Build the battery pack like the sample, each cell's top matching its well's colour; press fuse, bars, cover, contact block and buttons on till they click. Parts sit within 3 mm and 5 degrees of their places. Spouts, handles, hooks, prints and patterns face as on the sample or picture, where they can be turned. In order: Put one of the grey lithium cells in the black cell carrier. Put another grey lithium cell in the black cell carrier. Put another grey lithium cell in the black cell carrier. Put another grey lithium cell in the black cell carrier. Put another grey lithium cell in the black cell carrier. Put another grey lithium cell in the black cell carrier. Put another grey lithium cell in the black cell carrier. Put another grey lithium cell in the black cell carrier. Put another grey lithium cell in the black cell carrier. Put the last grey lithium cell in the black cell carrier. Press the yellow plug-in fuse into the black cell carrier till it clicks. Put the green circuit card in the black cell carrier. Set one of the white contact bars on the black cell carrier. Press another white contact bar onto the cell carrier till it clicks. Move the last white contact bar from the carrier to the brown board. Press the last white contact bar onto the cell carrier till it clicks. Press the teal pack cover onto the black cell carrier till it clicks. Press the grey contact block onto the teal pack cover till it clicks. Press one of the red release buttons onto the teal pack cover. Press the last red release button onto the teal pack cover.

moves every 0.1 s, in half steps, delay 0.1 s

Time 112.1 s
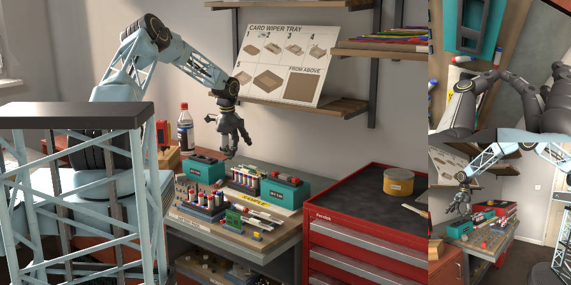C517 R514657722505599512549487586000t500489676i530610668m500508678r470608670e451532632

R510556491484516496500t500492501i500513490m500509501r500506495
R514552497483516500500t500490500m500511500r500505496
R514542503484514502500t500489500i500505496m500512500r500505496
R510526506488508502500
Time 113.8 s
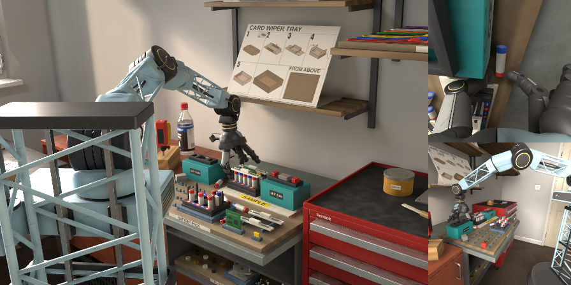C517 R517677721508600494561500579026t500474676i530624657m500524678r470624658e454556638

R500502500t500505500m500496500
Rt500505500m500496500
Rt500506499m500496500
Rt500506499m500496500
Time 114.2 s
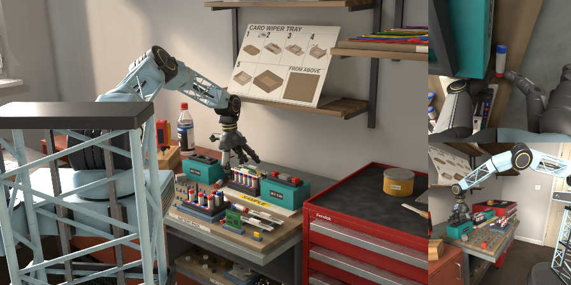C517 R517677720507600494561500579017t500478676i530624657m500519678r470624657e454556638

Rt500506499m500496500
Rt500503499m500497499
Rt500508497i500495504m500489496r500495504
R502502501t500512495i500493506m500482492r500493506
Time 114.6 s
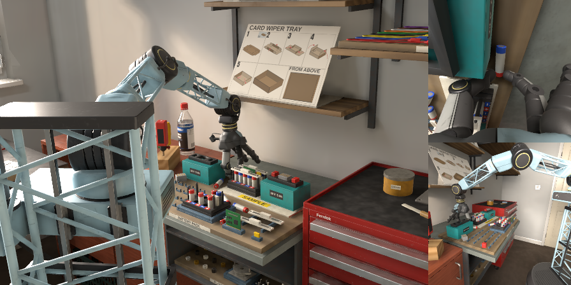C517 R517677721507600494561500579013t500480676i530624657m500517678r470624657e454556638

R502492501t500514494i500493506m500481491r500492506
R502476501t500511496i500492506m500486494r500492506
R503454497503506497500t500509497i500492506m500488495r500492506
R504446491504514495500t500503500i500492506m500498500r500492505e474458496
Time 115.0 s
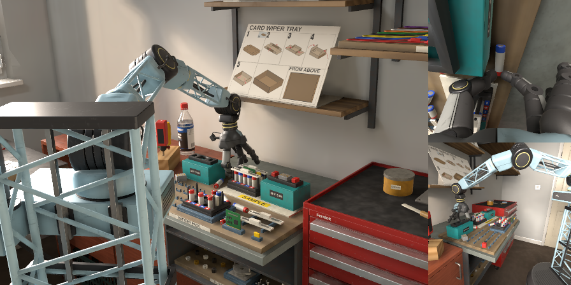C517 R517675721508600495561500579000t500486674i530617663m500508674r470616664e454554638

R509460484504522495500t500502500i500492505m500498500r500492505
R509484478500528494500t500496502i500513490m500507504r500513490
R509500484499520497500t500500502m500503504
Rt500502502m500501503
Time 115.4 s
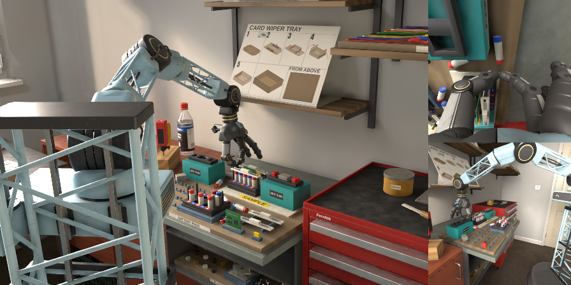C517 R519667718511599496573495569000t500487674i530611668m500508675r470610668e449547637

Rt500503501m500497501
R500500500500500500500t500505500m500495500
Rt500504498i500499500m500493497r500499500
Rt500510496i500496503m500485493r500493505
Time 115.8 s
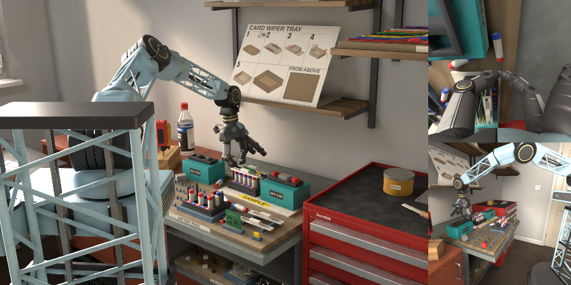C517 R520667717511599495575495566000t500488676i530624657m500509679r470624657e449548637

Ri500490508r500493506
Rt500503499i500490508m500495498r500492506
Ri500499501r500493505
R494502504503490503500t500500499m500498499r500496503
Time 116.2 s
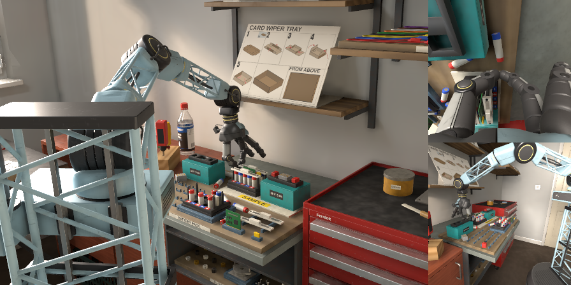C517 R520667717511599495575495566000t500489676i530612667m500508678r470617663e449548637

R484508513507476509500t500497499i500505496m500502499r500504497
R478514521506472511500t500496500i500505496m500504500r500509494
R478522528503474514500t500493500i500505496m500508500r500509493
R483520526502482512500t500491501i500506495m500510501r500507494
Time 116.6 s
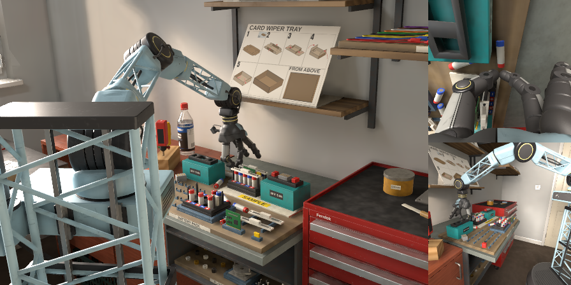C517 R517669719506600499566497575000t500487675i530614666m500510678r470618662e452546637

R495512513500492506500t500489500m500512500
Rt500491500i500505496m500510500
Rm500506500r500503497
Ri500505496
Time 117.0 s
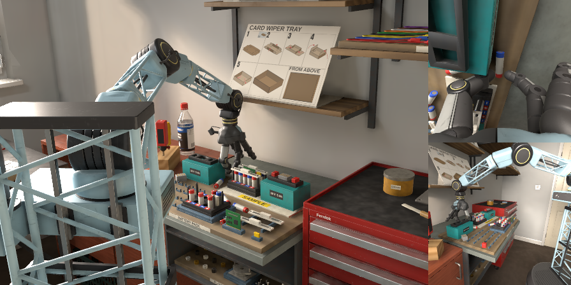C517 R514672723501600499559500581021t500477676i530618663m500522678r470620661e456551637

R501500498i500505496r500503497
Ri500504496r500503497
Rr500503497
Ri500503497r500506495
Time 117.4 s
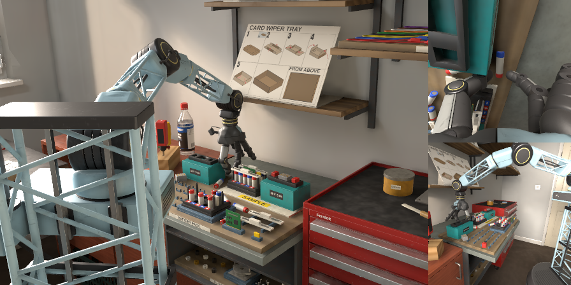C517 R514672723500600500559500581027t500474676i530623659m500524678r470619662e457550637

R500506500i500505496r500507494
R500516500i500503497
R501524498i500503497
R501526498i500501499
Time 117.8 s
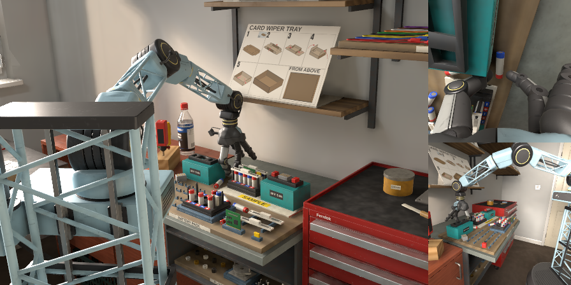C517 R514673723500600500559500581027t500474676i530624658m500524678r470624658e457551637

R500518500t500504500m500496500
R499510502t500505500m500495500
Rm500495500
Rt500505500m500495500
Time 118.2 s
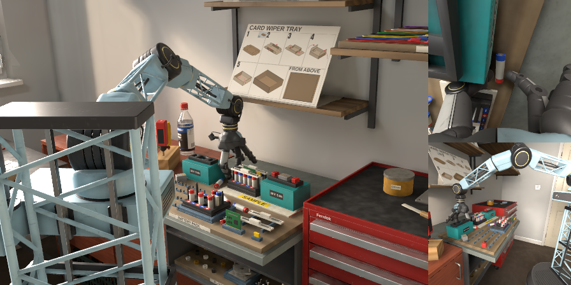C517 R514677723500600499559500581022t500475676i530625656m500522678r470625657e457554638

Rt500505500m500495500
Rt500505500m500495500
Rt500506500m500495500
Rt500504498i500499501m500496498
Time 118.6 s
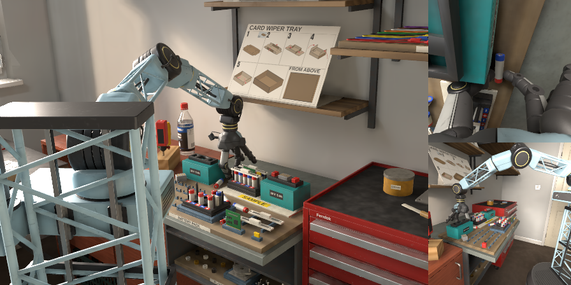C517 R514677723500600499559500581015t500478676i530625656m500517678r470625657e457554638

Rt500509496i500494505m500488495r500497503
Rt500513494i500493506m500481491r500493506
Rt500514494i500493506m500481491r500491508
R502494501t500514495i500492506m500481492r500492507
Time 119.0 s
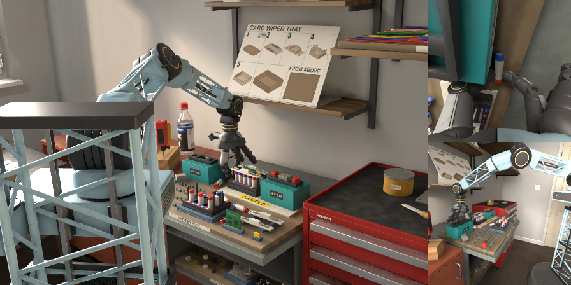C517 R514677723500600499559500581012t500479676i530621660m500515678r470622659e457554638

R500482500i500492506m500481492r500492506
R503464497503504499500i500492506r500492506
R509446493506510496500i500492505r500494504
R514452486505518493500i500492505r500495504
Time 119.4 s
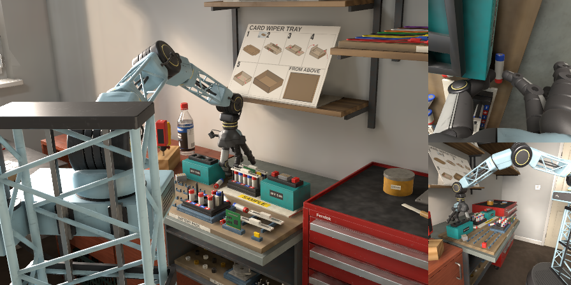C517 R514674723501600500560500580011t500480676i530612667m500515678r470612667e457551637

R513472484502526494500i500492505r500497502e471476497
R506506485497528497500i500492504r500498501e481508505
R495532485493524501500e494530509
R494546487492516503500
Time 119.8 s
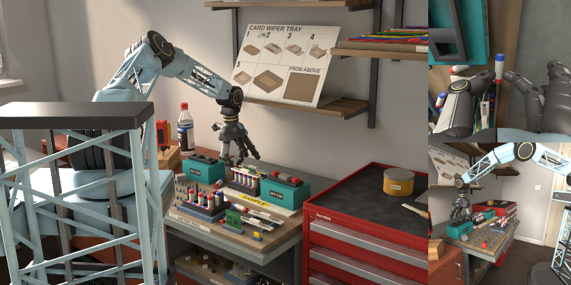C517 R517668720504600502573496569011t500480676i530603673m500515678r470606672e452545636

R496546494i500495502r500504497
R498532499500502500500
R499516497t500513495m500482492
Rt500506498i500501500m500491497r500503498
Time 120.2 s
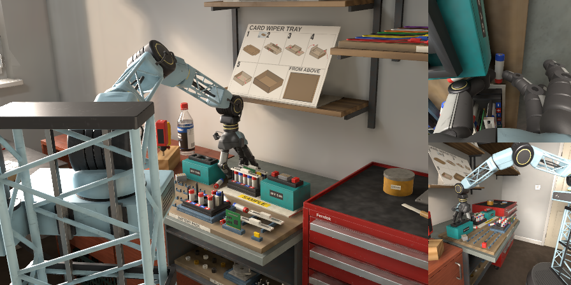C517 R516677718503600498578499563011t500480676i530596675m500515678r470602674e453552638

R500502500t500499500i500503499m500499500r500501500
Rm500501500
Rt500499500
Rt500499500m500500499
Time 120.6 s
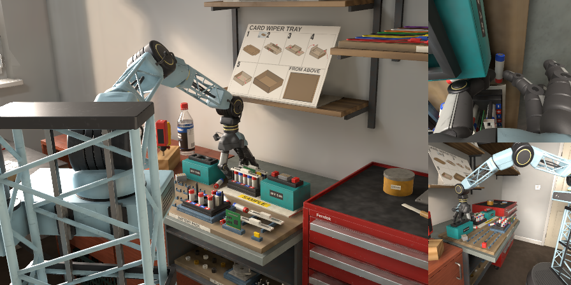C517 R516677718503600498578499563013t500480676i530598675m500516678r470601675e453552638

Rt500498500i500504498m500502499r500503498
Rt500493500i500508496m500506499r500507496
Rt500492500i500516490m500508500r500513491
Rt500491501i500516490m500506501r500516488
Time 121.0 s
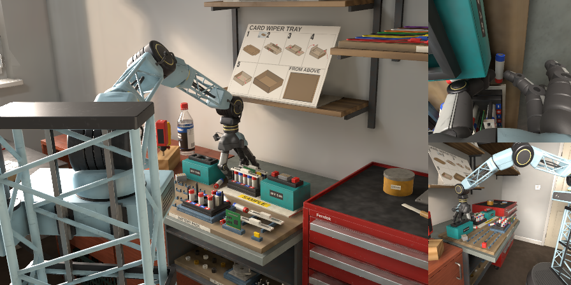C517 R516677718503600498578499563015t500479675i530600674m500518678r470603673e453552638

Rt500492501i500515490m500502501r500514489
Ri500511491r500511491
Rt500495501i500507494
hold
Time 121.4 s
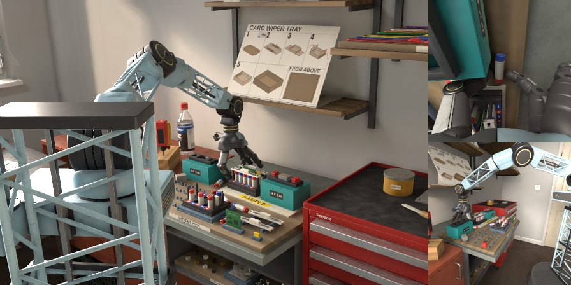C517 R516677718503600498578499563029t500472675i530619662m500524678r470621660e453552638

Rr500502498
Rt500495501i500504496m500499500
Rt500502501m500496500
Rt500504501m500495500
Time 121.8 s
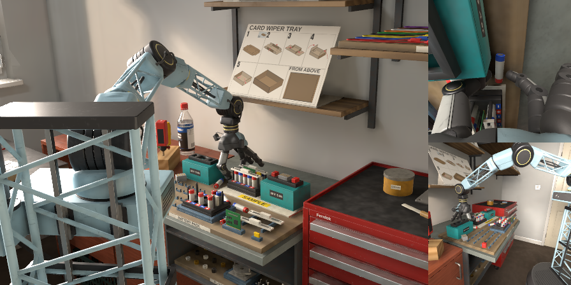C517 R516677718503600498578499563029t500471675i530622659m500523678r470624657e453552638

Rt500504500m500495500
Rt500505500m500495500
Rt500506500m500495500
Rm500494500
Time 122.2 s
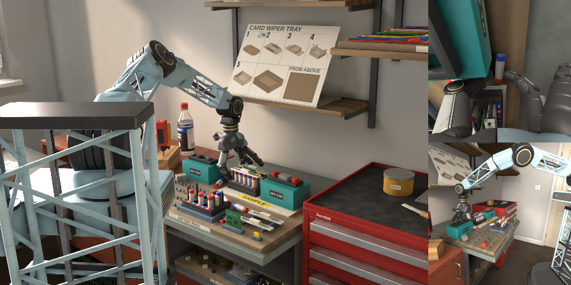C517 R516677718503600498577499563021t500473676i530620661m500518678r470625657e453552638

Rt500506500m500494500
Rt500507499m500494500
Rt500504499m500499499
Rt500506498i500503497m500493497r500498502
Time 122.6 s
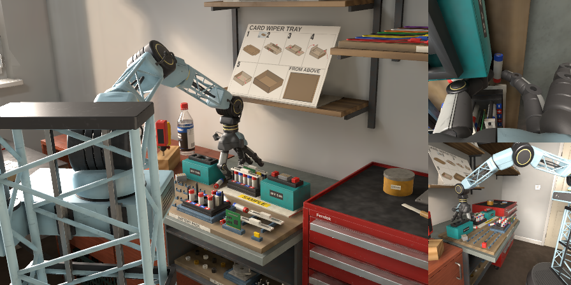C517 R516677718503600498577499563014t500476677i530620661m500513679r470625657e453552638

Rt500510496i500499500m500487494r500493506
Rt500513495i500495504m500483492
R506502502501496498500i500494505m500484493r500492506
R507500505503488497500i500495504r500492506
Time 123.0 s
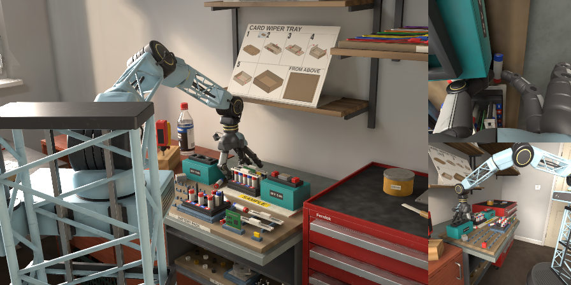C517 R516677718503600498577499563011t500477676i530616665m500512678r470620661e453552638

R510498508504480495500i500496503r500492506
R513498510504474495500r500492505
R511500509504472495500i500497502r500492505
R511500509506472496500r500492505
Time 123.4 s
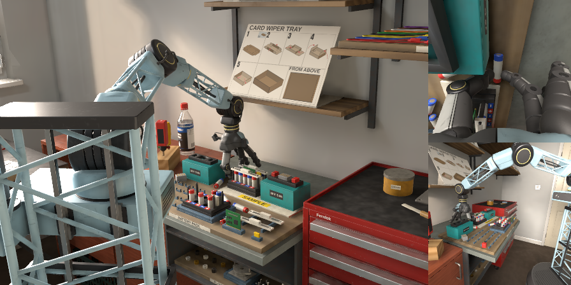C517 R518677720505600501566496575011t500477676i530610669m500512678r470609669e454551637

R510500508503476497500r500492505
R512502507501480498500t500511496r500492504
R507502505501486498500t500505498m500493497r500499501
R504502502t500499500m500500501r500505497
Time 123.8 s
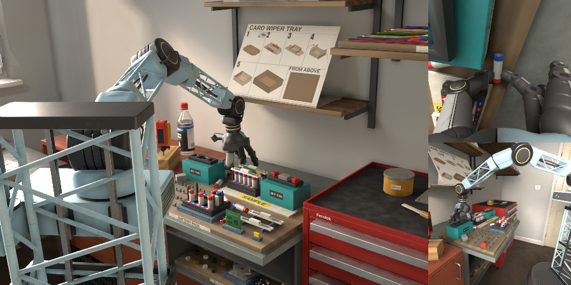C517 R520677721506600504552493585011t500477676i530608670m500512678r470600674e457550637

R502502501m500501500
R502502501500500500500t500499500
Rt500499500m500501499
Rt500498500m500502499
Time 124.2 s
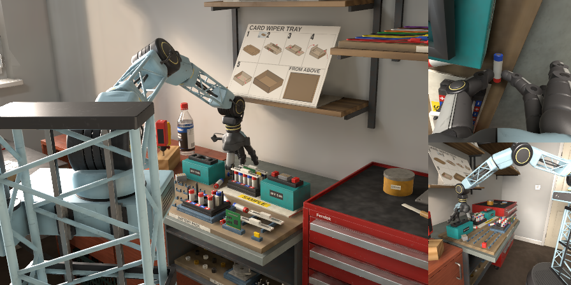C517 R520677722507600504551493586014t500476676i530608670m500513678r470606671e457550637

Rt500494500i500502499m500506500r500502498
Rt500493500i500509493m500509500r500510493
Rt500492500r500513491
Rt500493501i500506495r500514490
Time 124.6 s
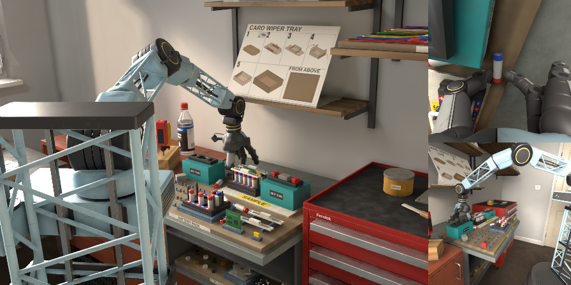C517 R520677722507600504551493586023t500473675i530611668m500520678r470611667e457550637

Ri500513489
Rr500506495
Rt500496501r500504497
Ri500507494
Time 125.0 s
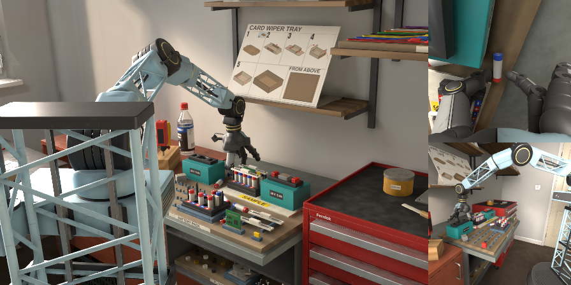C517 R520677722507600504551493586029t500471675i530619662m500523678r470622659e457550637

Ri500503497
Ri500503497
Ri500505496
Rt500496502i500503497
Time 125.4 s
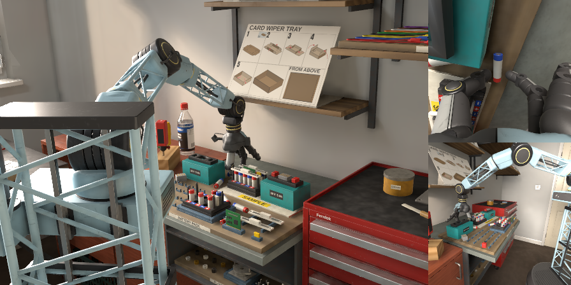C517 R520677722507600504551493586029t500470675i530620661m500523678r470625657e457550637

hold
Rt500497502i500505496
R498494499i500503497
R501468498502502501500
R503444499504508502500t500495500i500505496m500505500
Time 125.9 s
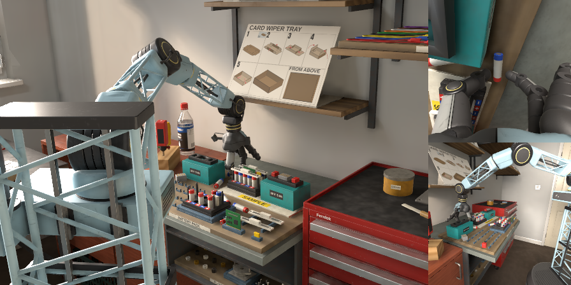C517 R520676722507600504551493586031t500468677i530620661m500523678r470625657e457550637

R507436499506522500500t500494499i500503497m500508500e484456491
R512450498508536501500t500491499m500511500e481466492
R515466500513548501500t500490499i500505496m500512500e485472494
R518478499514556502500t500489499i500505496m500512500e487478495
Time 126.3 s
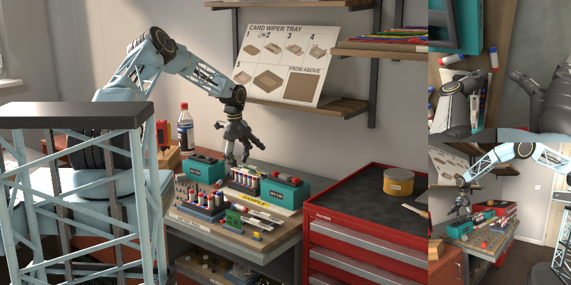C517 R522664722507599509567489573046t500462676i530618663m500531678r470625657e455541635

R520486499516558504500t500488499m500512500e487490499
R517494500514560503500t500488500i500504496m500511500
R514498503513560505500t500493500m500508500
R509500504511560505500t500497500
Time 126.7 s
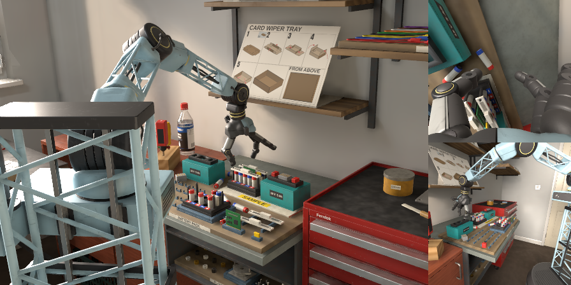C517 R526661722510598515592485535072t500449676i530623658m500545678r470625657e452539635

R507504505509560506500
R497510507505560509500t500502500
R487516510503560510500
R476524505499558513500
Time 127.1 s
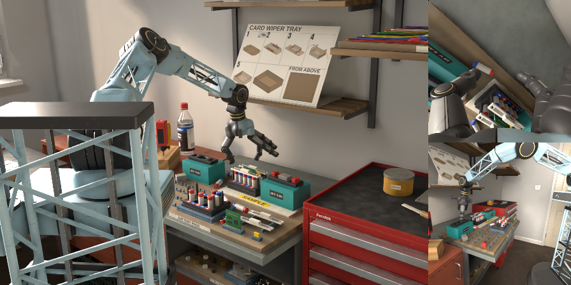C517 R527663723512598515599490490076t500448676i530624657m500548678r470625657e449542636

R469530502497554514500e486548514
R470534499492546514500
R472530499493534512500
R479522498494522509500
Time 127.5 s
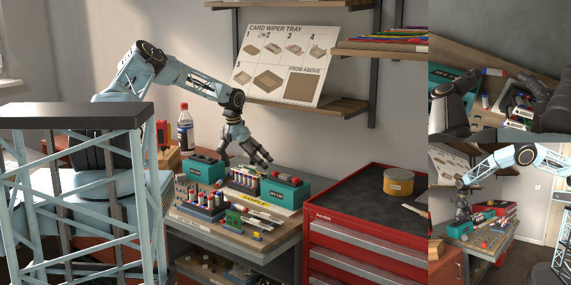C517 R520669723507599508589497454075t500449676i530624657m500548678r470625657e446552638

R490510498498510506500
R498502499499502502500
R501498498500500500500
hold
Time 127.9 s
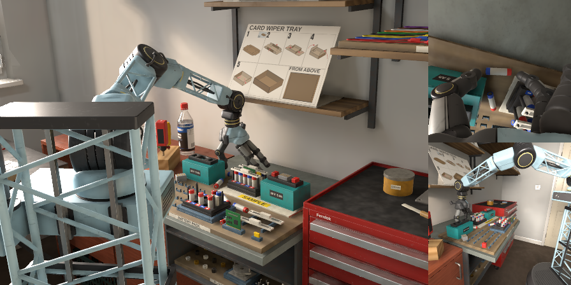C517 R518671723505600506585499448075t500449676i530624657m500548678r470625657e447555639

R500500500
hold
hold
hold
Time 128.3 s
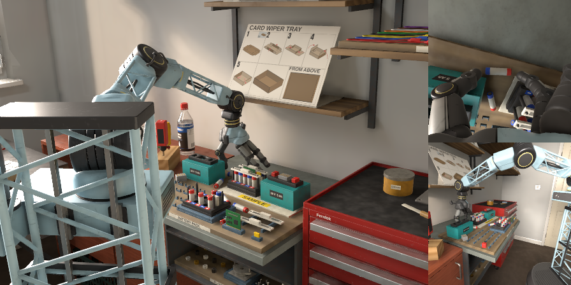C517 R518671723505600506585499448075t500449676i530624657m500548678r470625657e446555639

R500510500
R500520500
R502526501
R502524501t500502500m500498500
R500518500t500505500m500495500
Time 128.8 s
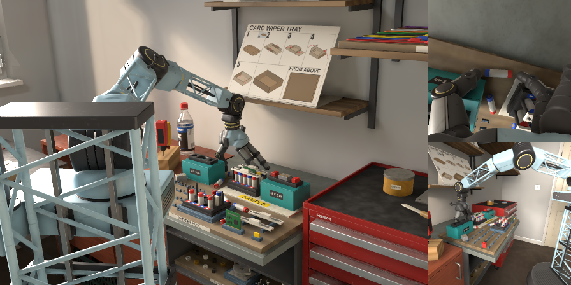C517 R518675723505600506585499448075t500449676i530624657m500548678r470625657e447557639

hold
R500500500t500505500m500495500
Rt500505500m500495500
Rt500505500m500495500
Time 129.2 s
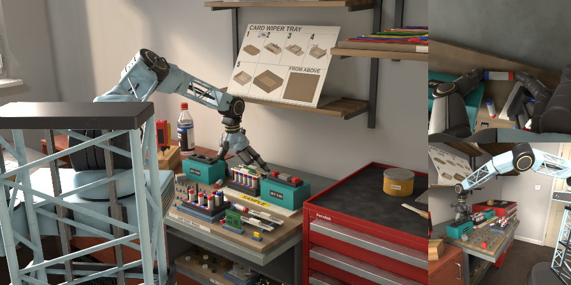C517 R518677723505600506585499448066t500453676i530624657m500543678r470625657e448558639

Rt500505500m500495500
Rt500503500
R500500500t500509498i500495505m500485497r500497503
R502496501t500516497i500493506m500475494r500493506
R506472507503498499500t500518496i500493506m500473493r500491508
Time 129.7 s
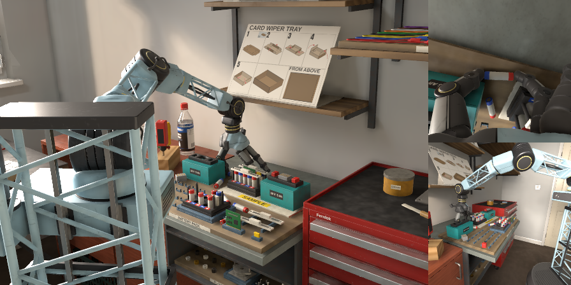C517 R518677723505600506585499448061t500456676i530624657m500541678r470625657e448558639

R510442513505496498500t500519496i500492506m500472492r500492506
R502422512510490497500i500492506r500492506
R489418506515482495500i500492506r500493505e469420485
R469426492516476493500i500492505r500497502e450408480
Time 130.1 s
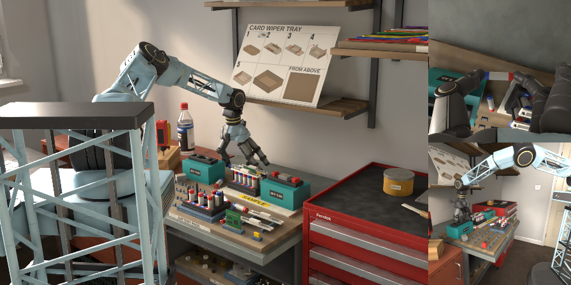C517 R520667725505599510587500451058t500457676i530615665m500539678r470611668e447551638

R449438473514472493500i500492505
R432446455511468494500i500492505r500501499
R419448444509466493500i500492505
R410462435504460495500
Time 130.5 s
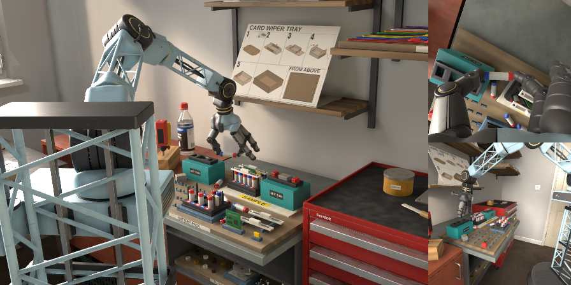C517 R510653721506597522596500471058t500457676i530605671m500539678r470605672e436529632

R400480432498452495500e459418453
R400500433491448496500
R397514435488446497500
R399524435486444497500
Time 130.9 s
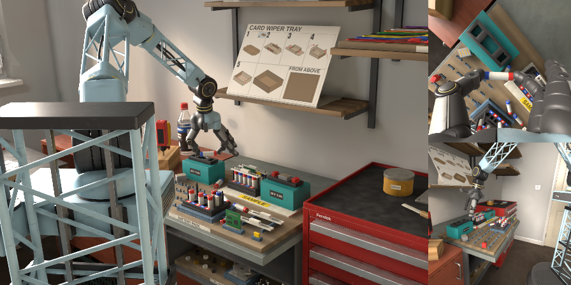C517 R489648706502597525600497504058t500457676i530600675m500539678r470603674e427509621

R401530436486444497500
R398534437486446497500
R400538438486446497500e463492489
R410544444486450497500
